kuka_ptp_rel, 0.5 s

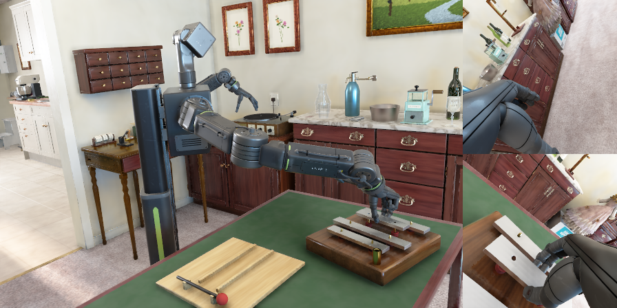R joints 65 67 -73 57 115 -51 -55, 569 -504 85, 4 -2 -100, 86 51 3, 26, tips 14 20 104, 20 58 105, 5 59 105, -8 36 47, -19 35 43. L joints -64 62 92 129 89 -81 12, 321 453 282, 0 0 -100, -100 0 0, 81, tips 13 10 103, 18 -89 104, 3 -90 105, -11 -90 102, -24 -88 86. Torso joints 714. Base. Camera 87 -1487 568, 7 96 -25, 99 -9 -7

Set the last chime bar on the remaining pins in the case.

R: PTP_REL {A1 0.70, A2 -0.82, A3 -3.89, A4 -1.69, A5 3.55, A6 1.99, A7 -2.58}
R: GRIP(11.1)
L: PTP_REL {A1 0.07, A2 0.15, A3 0.25, A4 -0.08, A5 0.16, A6 -0.27, A7 0.07}
SET_torso({t1 -1.6})
